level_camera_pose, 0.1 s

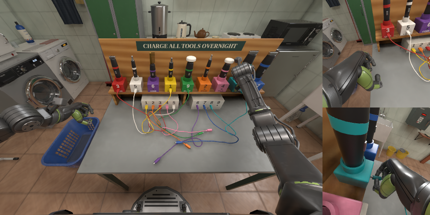R 482 407 526, 8 93 35, 99 -5 -11, 0, tips 14 35 106, 19 55 108, 7 45 63, -10 44 56, -22 42 51. L -332 410 331, 44 88 16, 28 3 -96, 17, tips 17 -24 106, 17 -69 108, 7 -43 74, -10 -40 66, -21 -40 59. Base. Head 0 46. Camera 557, 0 72 70, 100 0 0
R621602381508593535599495489000t500500500i500500500m500500500r500500500l500500500 L417603333544588516528503404017t500500500i500500500m500500500r500500500l500500500 B500500500 E500500

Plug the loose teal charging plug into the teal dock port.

R620602383508593535599495489000t507523485i505479484l500500499 Lt500501501i500499500 E499500
